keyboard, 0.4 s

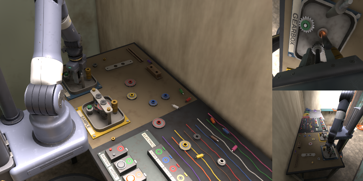R -280 892 1091, 0 100 0, 40 0 92, 37. Base. Camera 939, 1 67 75, 100 -1 0

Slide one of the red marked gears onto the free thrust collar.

> r11 z9
